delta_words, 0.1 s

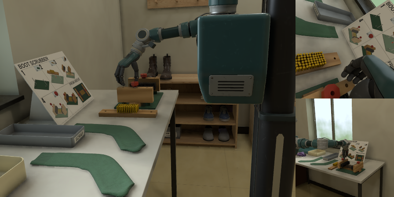R -102 288 1309, 0 100 0, -86 0 -51, 52, tips 15 11 125, 21 78 126, 3 78 125, -12 78 122, -28 81 109. Base. Camera 1176, -1 27 96, 100 5 0

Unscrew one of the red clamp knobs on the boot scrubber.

R left 16 near 2 cw 10 close 16t500506499i500500500r500500500l500500500 B500500500
